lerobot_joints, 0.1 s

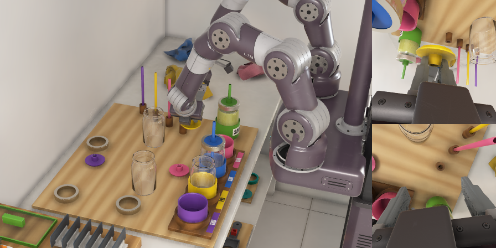R joints 5 17 35 102 -2 11 -31, 463 -223 189, 26 -3 -96, 46 -87 15, 92. L joints -18 23 44 88 86 41 35, 425 -80 191, 6 -70 -71, 100 7 1, 21. Torso joints 745. Base. Camera -24 1515 1211, 24 -81 -53, -96 -29 2
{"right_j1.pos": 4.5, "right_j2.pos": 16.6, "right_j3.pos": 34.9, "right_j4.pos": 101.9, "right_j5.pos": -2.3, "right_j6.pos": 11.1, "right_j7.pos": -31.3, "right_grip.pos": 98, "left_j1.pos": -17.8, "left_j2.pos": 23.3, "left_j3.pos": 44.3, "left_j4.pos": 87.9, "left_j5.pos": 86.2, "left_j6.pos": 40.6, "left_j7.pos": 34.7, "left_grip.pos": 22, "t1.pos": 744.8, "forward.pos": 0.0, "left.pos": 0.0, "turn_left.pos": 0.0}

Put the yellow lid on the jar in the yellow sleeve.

{"right_j1.pos": 0.7, "right_j2.pos": 23.3, "right_j3.pos": 32.8, "right_j4.pos": 94.0, "right_j5.pos": -0.7, "right_j6.pos": 13.2, "right_j7.pos": -20.1, "right_grip.pos": 98, "left_j1.pos": -9.6, "left_j2.pos": 12.4, "left_j3.pos": 50.0, "left_j4.pos": 98.2, "left_j5.pos": 88.7, "left_j6.pos": 41.6, "left_j7.pos": 27.7, "left_grip.pos": 12, "t1.pos": 744.8, "forward.pos": -0.1, "left.pos": -0.1, "turn_left.pos": 0.0}
